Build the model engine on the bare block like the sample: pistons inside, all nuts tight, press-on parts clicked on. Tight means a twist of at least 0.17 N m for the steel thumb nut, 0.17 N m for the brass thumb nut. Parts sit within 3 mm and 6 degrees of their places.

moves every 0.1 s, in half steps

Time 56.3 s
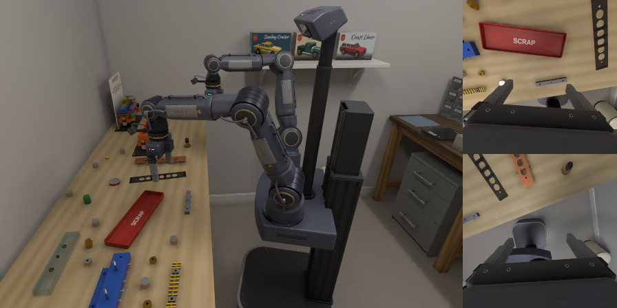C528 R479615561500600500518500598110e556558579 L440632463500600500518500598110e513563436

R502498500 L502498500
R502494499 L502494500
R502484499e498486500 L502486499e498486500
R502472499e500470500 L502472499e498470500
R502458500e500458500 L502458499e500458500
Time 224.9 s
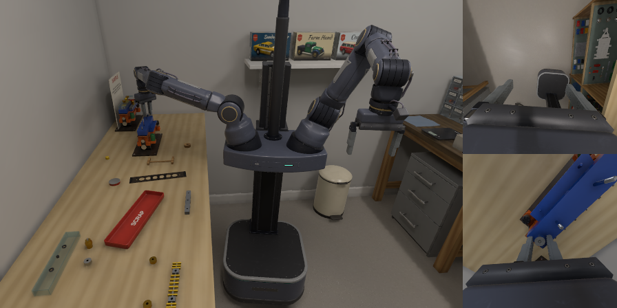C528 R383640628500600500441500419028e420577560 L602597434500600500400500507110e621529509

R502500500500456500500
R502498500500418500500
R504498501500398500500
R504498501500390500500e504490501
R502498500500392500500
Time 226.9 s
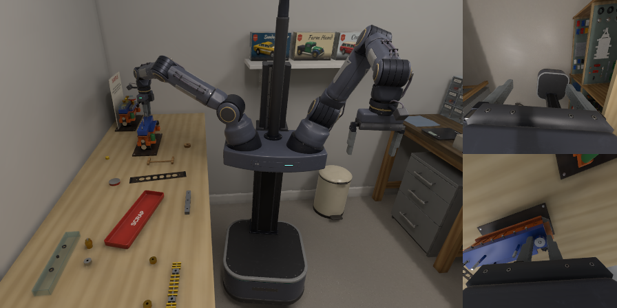C528 R383640627500600500504500600028e427563566 L602597434500600500400500507110e621528509

R502500500500390500500
R502498500500392500500
R503498503500394500500
R502498500500394500500
R502498500500392500500e506492508
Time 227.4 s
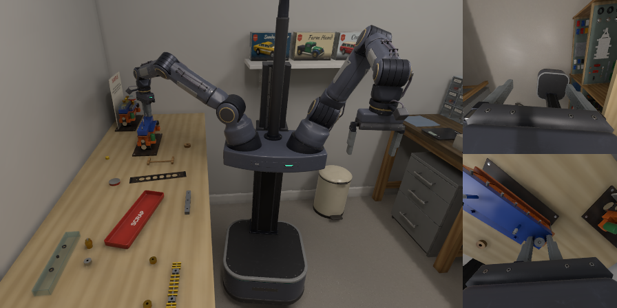C528 R383640627500600500419500559028e430560569 L602597434500600500400500507110e621529509

R502498500500390502500
R502498500500392502500
R502498500500398500500
R502498500500436500500
hold
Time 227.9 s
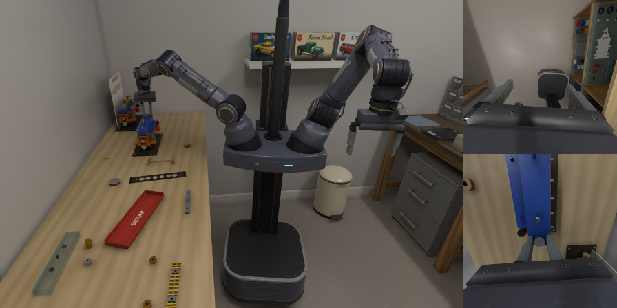C528 R383640627500600500401500485028e432558571 L602597434500600500400500507110e621529509

hold
R502500500500500500495
hold
hold
hold
R502498500500500500495
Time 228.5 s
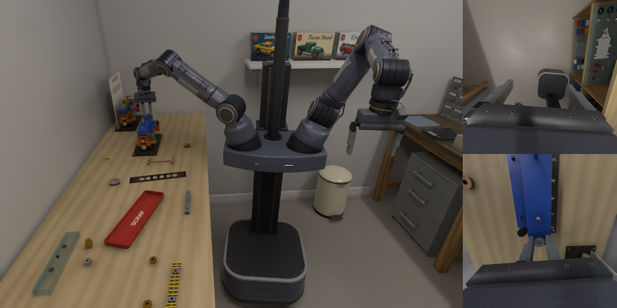C528 R383640627500600500401500485020e432558571 L602597434500600500400500507110e621529509

hold
R502498500500500500495
hold
R502498500500508500495
R502498500500546500500
R502498500500586500500
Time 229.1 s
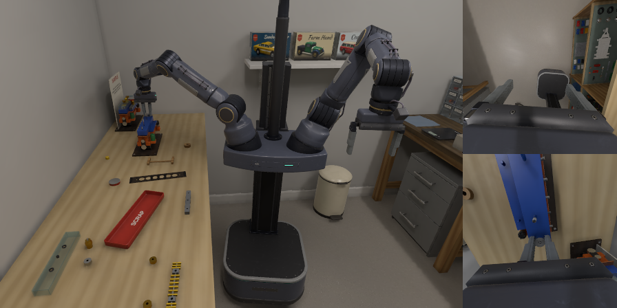C528 R383640627500600500400500506020e431559571 L602597434500600500400500507110e621529509

R502498500500606500500
R502498500500610500500e487514484
R502498500500612500500
R502498500500608500500
R501498502500610500500
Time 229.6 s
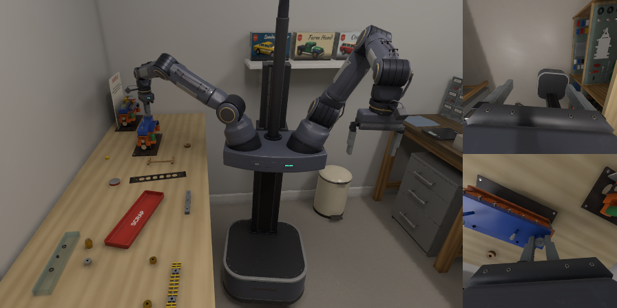C528 R383640627500600500451500587020e429561568 L602597434500600500400500507110e621529509

R501498502500610500500
R501498502500610500500
R500498500500610500500
R500498500500610500500e489516487
R501498502500608500500
